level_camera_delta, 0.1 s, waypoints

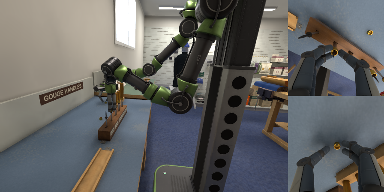R -322 375 1129, 0 100 0, 72 0 70, 29, tips 0 -24 145, 12 22 146, -12 22 146. L -169 277 700, 2 100 -3, -37 4 93, 12, tips 0 13 145, 12 -16 147, -12 -15 147. Base. Camera 1185, 1 28 96, 100 -4 0

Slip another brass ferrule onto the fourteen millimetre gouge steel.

R500514500500501500490t500505500i500493500m500494500 L500466502500500500516t500509500i500493500m500493500 B500500500
